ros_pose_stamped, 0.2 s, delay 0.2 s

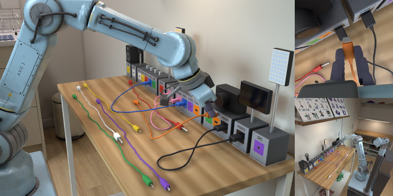R 576 -300 900, 48 -15 -87, -29 -96 0, 17. Base. Camera 90 -912 1211, 42 84 -34, 90 -44 -1
pose: {position: {x: 0.5761, y: -0.3004, z: 0.9000}, orientation: {x: 0.955, y: -0.142, z: 0.256, w: 0.039}}
gripper: {position: 0.0165}
base: {forward: 0.0000, left: 0.0000, turn_left: 0.000}

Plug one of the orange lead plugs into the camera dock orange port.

pose: {position: {x: 0.5847, y: -0.2623, z: 0.8555}, orientation: {x: 0.966, y: -0.006, z: 0.260, w: 0.004}}
gripper: {position: 0.0000}
base: {forward: 0.0001, left: 0.0000, turn_left: 0.000}
